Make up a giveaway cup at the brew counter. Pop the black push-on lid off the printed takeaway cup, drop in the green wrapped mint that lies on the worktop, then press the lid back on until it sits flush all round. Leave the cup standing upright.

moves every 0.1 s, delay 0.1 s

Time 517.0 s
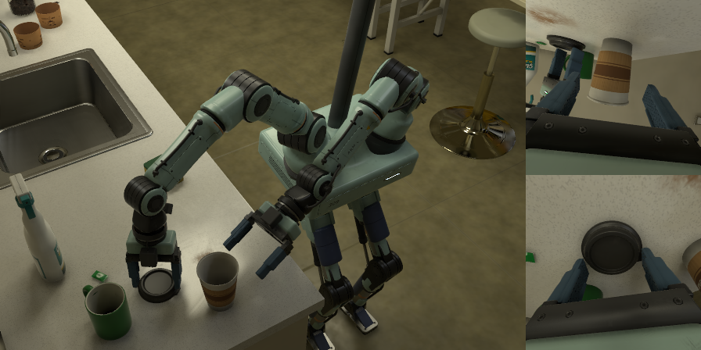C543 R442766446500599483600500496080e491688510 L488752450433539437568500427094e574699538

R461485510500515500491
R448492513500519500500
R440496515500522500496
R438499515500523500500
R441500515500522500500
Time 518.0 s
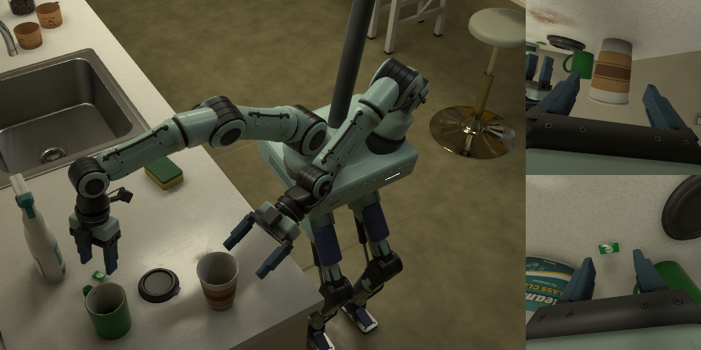C543 R410761454493598484590500456057e476703506 L488752450433539437568500427094e574699538

hold
hold
hold
R500504498500500500497
R499508497500500500495
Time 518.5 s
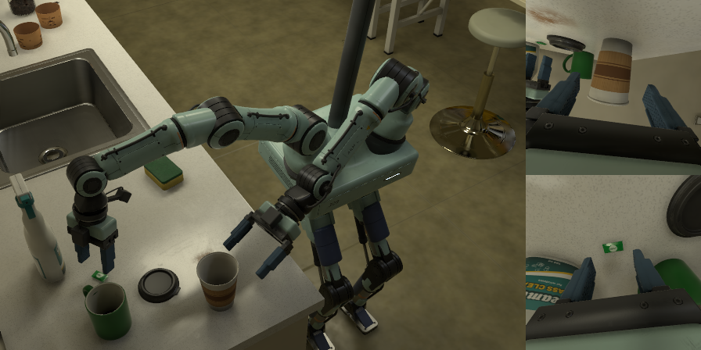C543 R409761455492598484589500454057e476703506 L488752450433539437568500427094e574699538

R498516495500501500500
R498520495
R498522496
R499520497
R499515498
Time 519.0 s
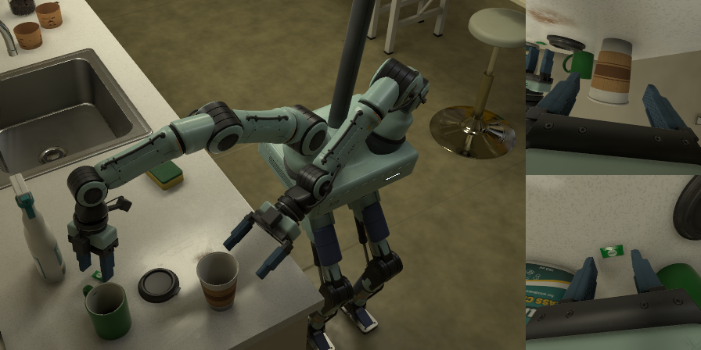C543 R408767453492598484589500454052e475705505 L488752450433539437568500427094e574699538

R500510499
R500505500
hold
hold
R500500500500500500478
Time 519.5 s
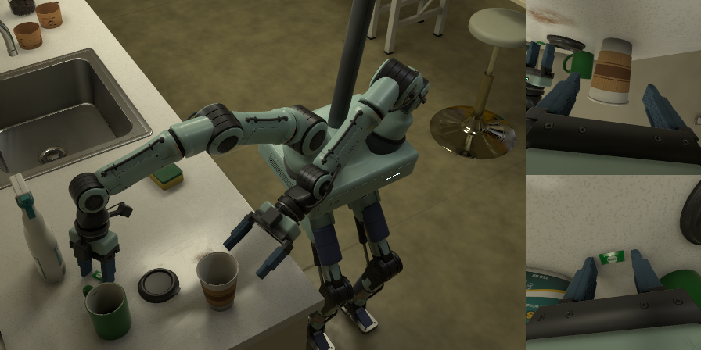C543 R408770453492598484589500454052e475706504 L488752450433539437568500427094e574699538

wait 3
R500500500500500500496
hold
hold
R504496499
R509492498
R519483496
R529476495
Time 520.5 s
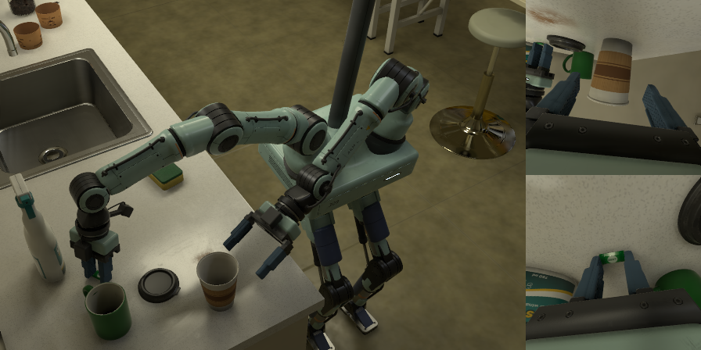C543 R409770452492598484589500454033e475705504 L488752450433539437568500427094e574699538

R541469492
R551465491
R559463490
R563462489
R564462488
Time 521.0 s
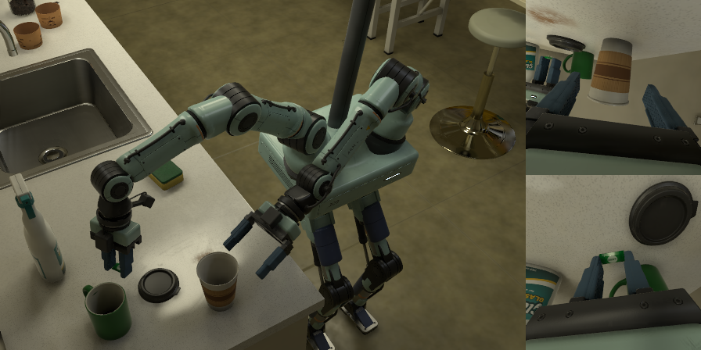C543 R424758450491598484589500454033e486693507 L488752450433539437568500427094e574699538

R565462488501500499500
R565462488
R565463488
R564466489
R564472489
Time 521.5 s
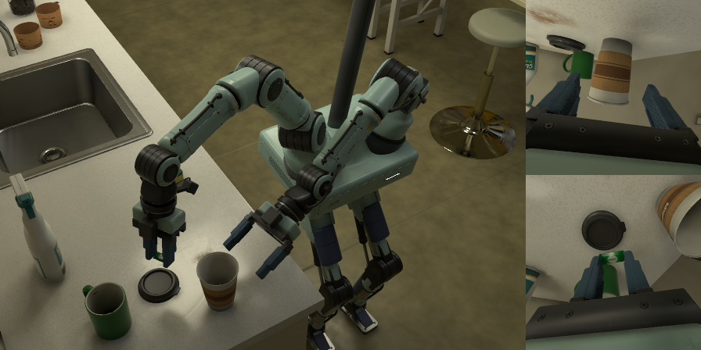C543 R449744445492598485589500454033e498681515 L488752450433539437568500427094e574699538

R562482489
R558490489
R547497491
R534500494
R520501496
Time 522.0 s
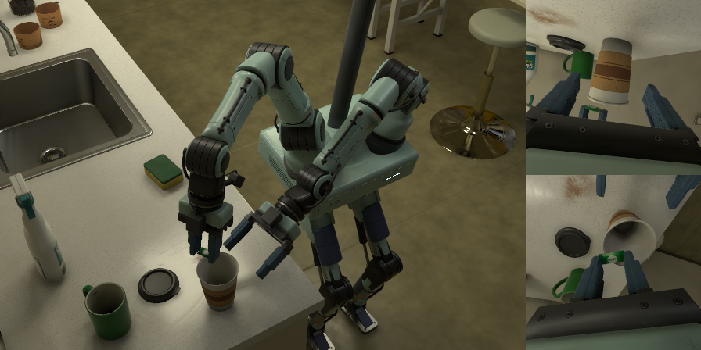C543 R473736442492598485589500453033e503676521 L488752450433539437568500427094e574699538

R510501498
hold
R501500500
hold
hold
R499503499
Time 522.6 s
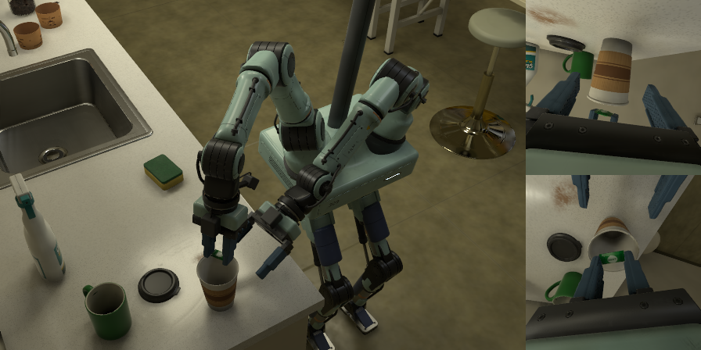C543 R478737441492599485589500454033e504676521 L488752450433539437568500427094e574699538

R499508499
R499515497
R498521497
R498525496
R498526496
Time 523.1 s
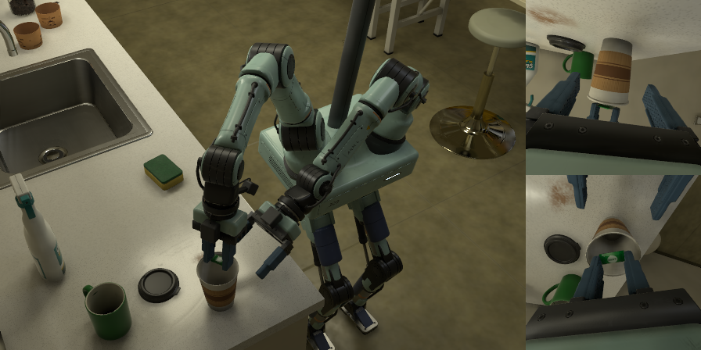C543 R477741440492599485589500454033e504676520 L488752450433539437568500427094e574699538

R498521496
R499516498500500500510
R499509498500500500507
hold
hold
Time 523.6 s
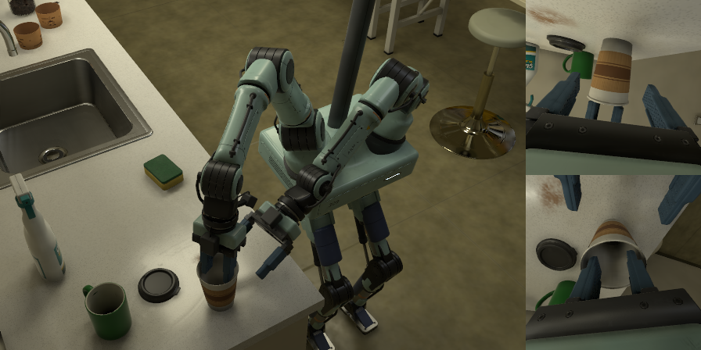C543 R477748439492599485589500454040e503677518 L488752450433539437568500427094e574699538

R500500500
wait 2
R501493501
R501486502
R498474505500499500500
R493466508500498500500
R478468510500494500500
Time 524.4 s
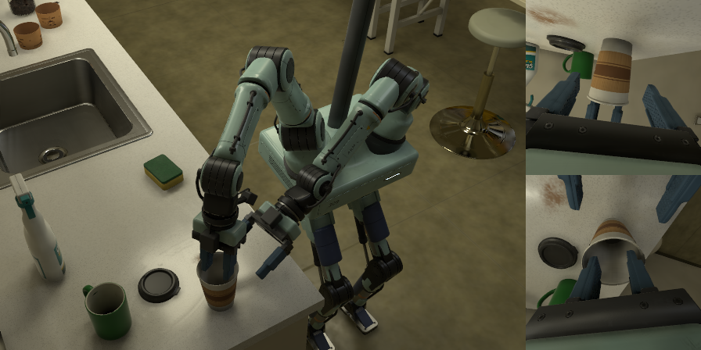C543 R477745439492599485589500454040e503677519 L488752450433539437568500427094e574699538

R462476513500490500509
R445488514500487500500
R436499515500484500525
R437514513500482500500
R444528510500480500512
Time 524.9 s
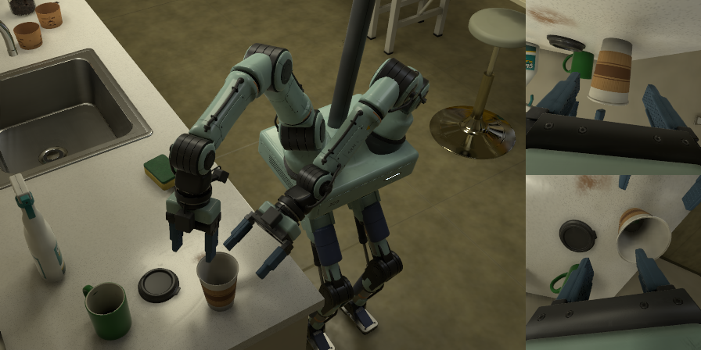C543 R463736444494599484594500465075e501677519 L488752450433539437568500427094e574699538

R455543506500480500500
R464552503499480501500
R475549501499484501500
R483539501499488501500
R491523500500493501500
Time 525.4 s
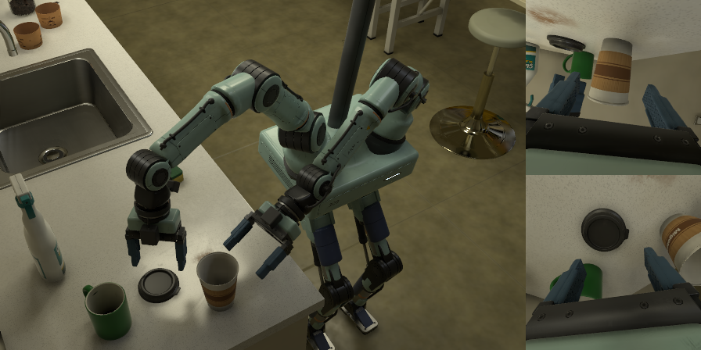C543 R445751446499598483600500490087e495684512 L488752450433539437568500427094e574699538

hold
hold
hold
hold
R500505501
R499510501
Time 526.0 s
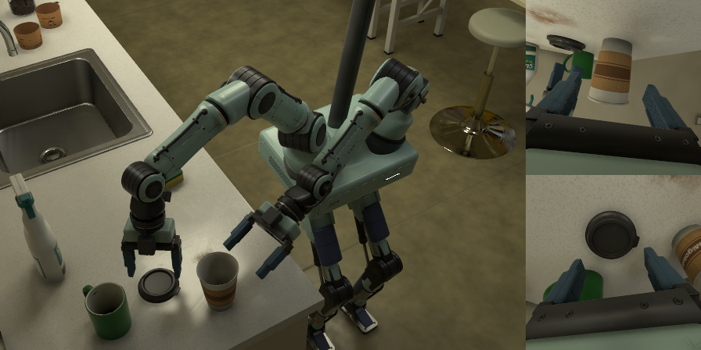C543 R443757446499598483600500496087e494686510 L488752450433539437568500427094e574699538

R499518502
R499524502
R500525501
R500522501
R500516500
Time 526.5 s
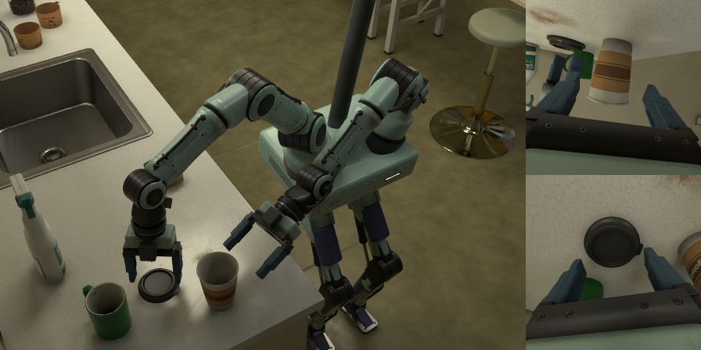C543 R442764447499599483600500496087e493687509 L488752450433539437568500427094e574699538

R500511500
hold
hold
R500501500
R500501500500500500484
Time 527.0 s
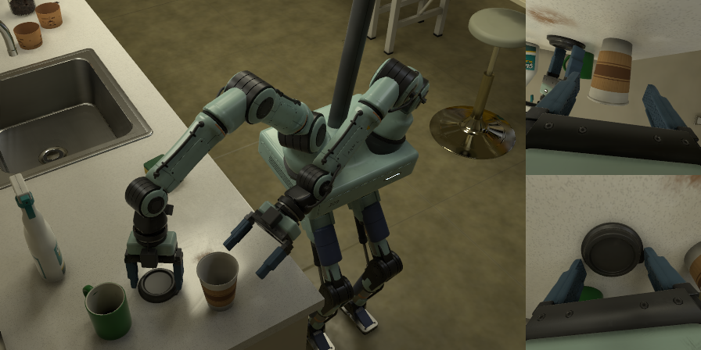C543 R442768447499598483600500496087e493688508 L488752450433539437568500427094e574699538

hold
hold
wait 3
R500497500
R500491500
R500479500
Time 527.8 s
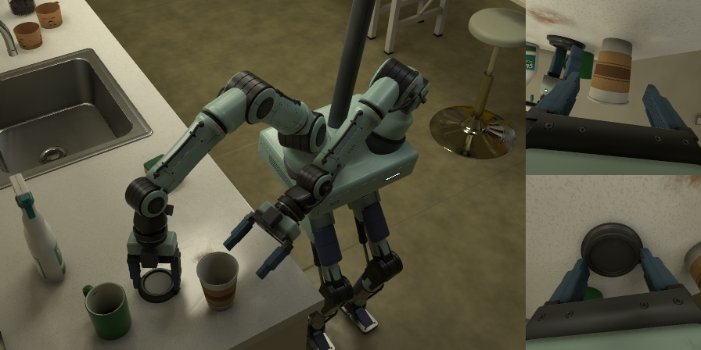C543 R442768447499598483600500496076e493688508 L488752450433539437568500427094e574699538

R500466500
R500453500
R500443500
R502439499
R507440498
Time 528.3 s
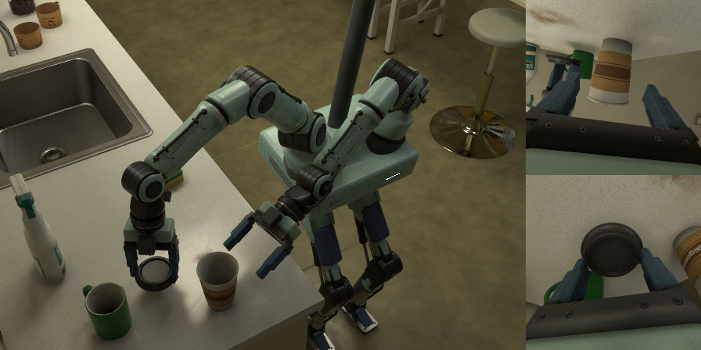C543 R442755446499598483600500496076e494686511 L488752450433539437568500427094e574699538

R517451495
R527463493
R539478490
R547488487
R553495486
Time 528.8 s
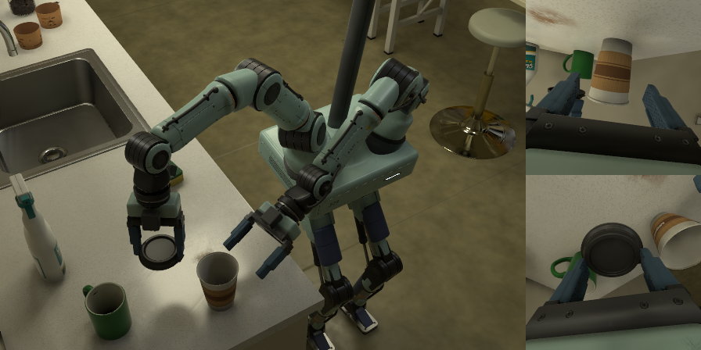C543 R449737445499598483600501496076e497682513 L488752450433539437568500427094e574699538

R555497485
R553498486500499499500
R550498487
R540498489
R529499492
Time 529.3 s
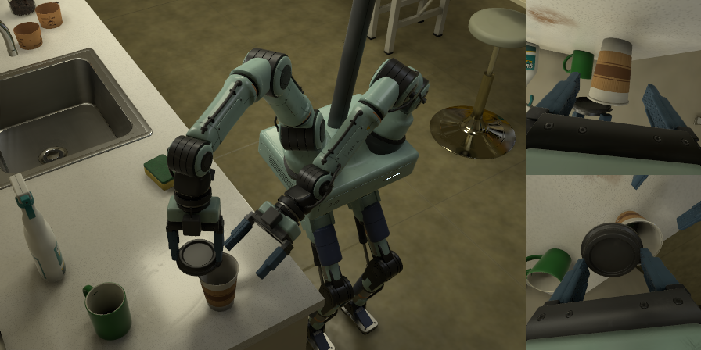C543 R469735440499598483600500497076e502678517 L488752450433539437568500427094e574699538

R517499495
hold
hold
hold
hold
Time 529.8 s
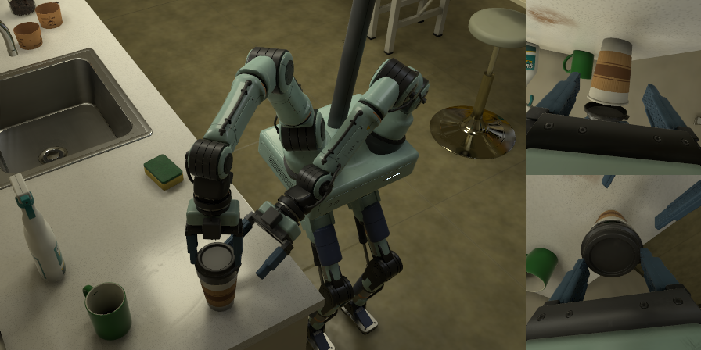C543 R477735438500598483600500497076e503678518 L488752450433539437568500427094e574699538

R500503500
R500506500
R500511499
R500513499
R500514499
R499513500
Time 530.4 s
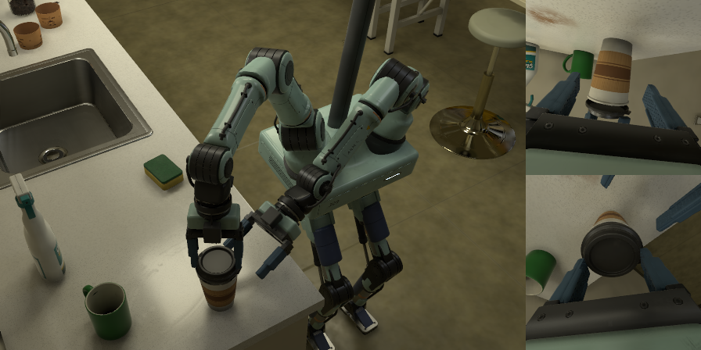C543 R477738437500598483600500497076e503678518 L488752450433539437568500427094e574699538

R499512500
R499511500
R500509500
R500508500
hold
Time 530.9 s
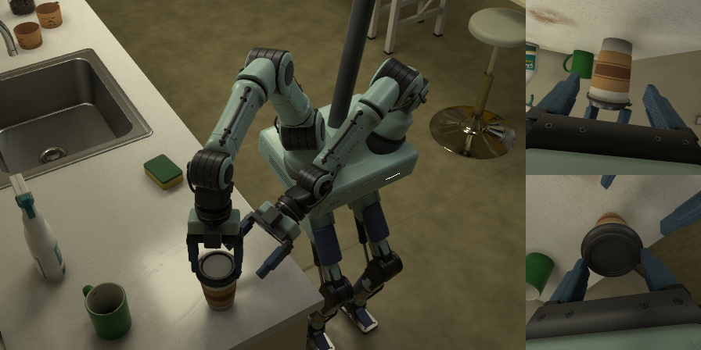C543 R477741437500598482600500497076e503678518 L489752450433539437568500427094e574699538

hold
R500506500
R500504500
R500500500
R500497500
R500495499
R500494499
hold
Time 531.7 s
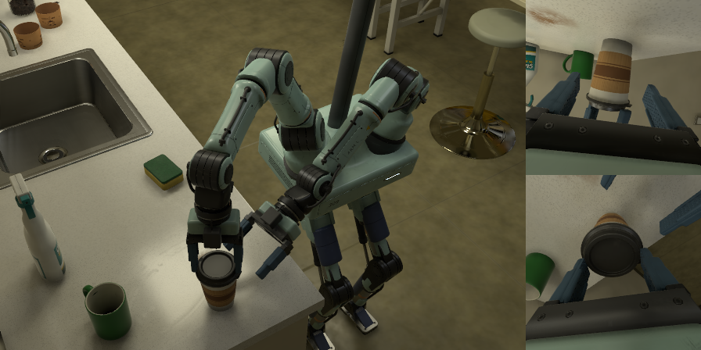C543 R477741437500598483600500497076e503678518 L488752450433539437568500427094e574699538

R501497500
hold
R500499500
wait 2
R496497502
R491494506
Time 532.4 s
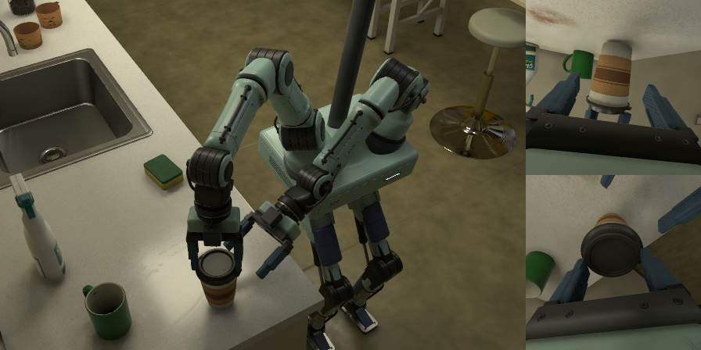C543 R477739437500598483600500497076e503678518 L488752450433539437568500427094e574699538

R480492513500501500500
R469491520
R458494527
R450498532500501500500
R447503533
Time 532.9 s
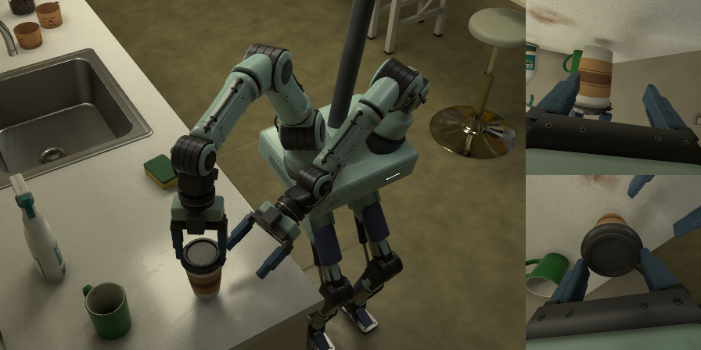C543 R467737443500598483600500496076e502677520 L488752450433539437568500427094e574699538

R449506532
R459509526500501501500
R470511520
R482511512
R490509507
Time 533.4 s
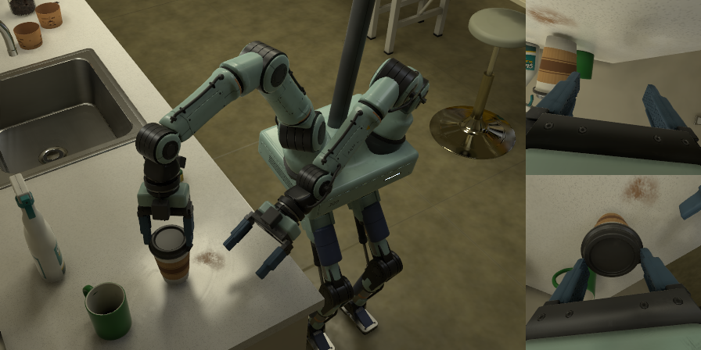C543 R450740454499598483600500495076e500677521 L488752450433539437568500427094e574699538

hold
R499502500500500500513
hold
hold
R500500500
hold
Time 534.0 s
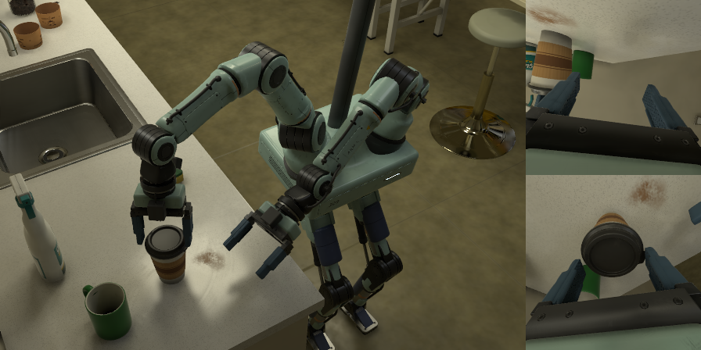C543 R449741455499598483600500495089e499678520 L488752450433539437568500427094e574699538

hold
R500496500
R500490501
R499481506
R499473513
R497467526
R496465538
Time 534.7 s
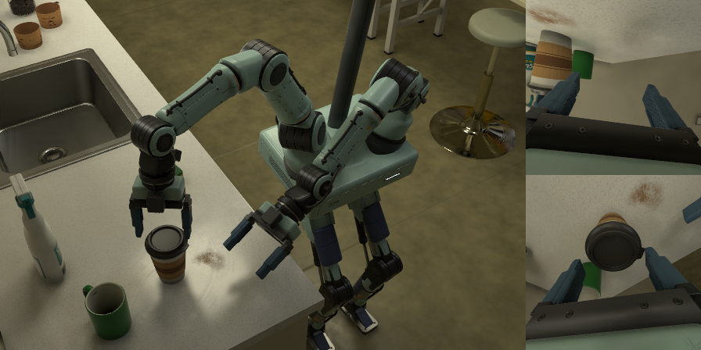C543 R448736457499598483600500495089e499677522 L488752450433539437568500427094e574699538

R494465548
R494468551
R495474543
R496481533
R498489519
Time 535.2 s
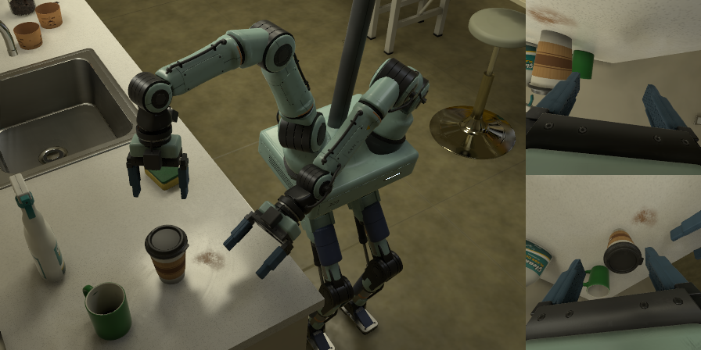C543 R446723474499598482600500495089e503672532 L488752450433539437568500427094e574699538

hold
hold
hold
hold
hold
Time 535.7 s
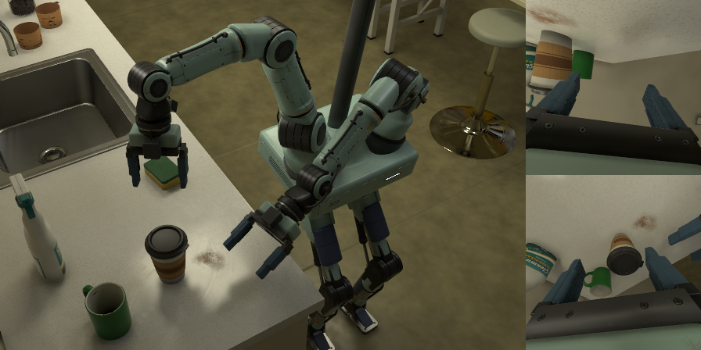C543 R446721477499598483600500495089e504671535 L488752450433539437568500427094e574699538

hold
hold
hold
hold
hold
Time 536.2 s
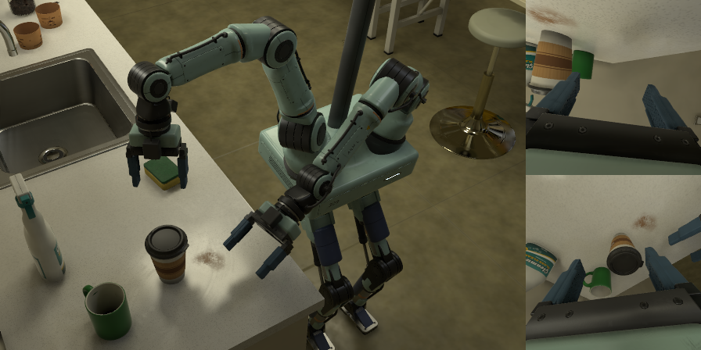C543 R446721477499598483600500495089e504671535 L488752450433539437568500427094e574699538

done
